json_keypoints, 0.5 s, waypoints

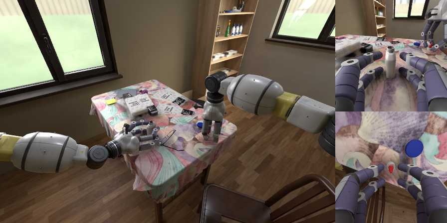R 858 -152 28, -3 -10 -99, 96 -27 0, 43, tips 29 -35 234, 29 34 234, -29 35 235, -29 -34 234. L 819 215 45, 84 -51 -21, -52 -86 0, 56, tips 29 40 235, 29 -41 235, -29 -40 234, -29 40 234. Camera 159 13 660, 81 12 -57, 15 -99 0
{"right": {"points": [861.5, -139.4, 146.9, 827.5, -143.2, 27.7, 888.2, -160.5, 27.6], "thumb": [29.4, -34.6, 234.4], "index": [29.5, 34.2, 234.2], "middle": [-29.5, 34.9, 234.6], "ring": [-29.5, -34.3, 234.2]}, "left": {"points": [718.7, 276.1, 69.5, 799.8, 183.1, 44.7, 838.8, 247.9, 44.7], "thumb": [29.3, 40.4, 234.8], "index": [29.5, -40.8, 235.0], "middle": [-29.5, -40.2, 234.4], "ring": [-29.5, 40.2, 234.4]}}

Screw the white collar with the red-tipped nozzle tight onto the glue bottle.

{"right": {"points": [861.1, -139.5, 147.2, 836.2, -145.8, 28.0, 878.8, -157.9, 27.9], "thumb": [29.4, -26.6, 233.5], "index": [29.5, 26.8, 233.3], "middle": [-29.5, 25.7, 233.8], "ring": [-29.5, -26.9, 233.3]}, "left": {"points": [718.0, 276.2, 69.7, 805.7, 194.4, 44.9, 831.5, 237.2, 44.9], "thumb": [29.3, 28.1, 234.8], "index": [29.5, -29.0, 235.1], "middle": [-29.5, -24.1, 234.5], "ring": [-29.5, 24.1, 234.5]}}
